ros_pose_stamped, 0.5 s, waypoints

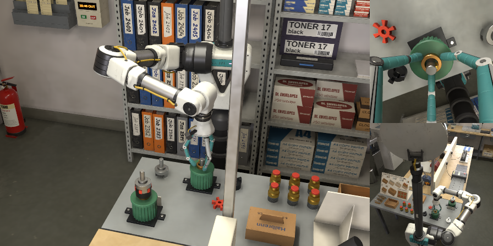R 447 -47 97, 0 0 -100, -87 -49 0, 39, tips 0 -25 199, 22 13 199, -23 14 199. Base. Camera 1714 72 1077, -84 -12 -53, -14 99 0
pose: {position: {x: 0.4474, y: -0.0474, z: 0.0969}, orientation: {x: 0.864, y: -0.504, z: -0.002, w: 0.001}}
gripper: {position: 0.0387}
thumb: {thumb_x: 0.0000, thumb_y: -0.0248, thumb_z: 0.1990}
index: {index_x: 0.0215, index_y: 0.0131, index_z: 0.1993}
middle: {middle_x: -0.0234, middle_y: 0.0140, middle_z: 0.1993}
base: {forward: 0.0000, left: 0.0000, turn_left: 0.000}

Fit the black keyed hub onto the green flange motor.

pose: {position: {x: 0.4471, y: -0.0473, z: 0.1003}, orientation: {x: 0.864, y: -0.504, z: -0.002, w: 0.001}}
gripper: {position: 0.0535}
thumb: {thumb_x: 0.0000, thumb_y: -0.0348, thumb_z: 0.1990}
index: {index_x: 0.0303, index_y: 0.0176, index_z: 0.1993}
middle: {middle_x: -0.0301, middle_y: 0.0176, middle_z: 0.1993}
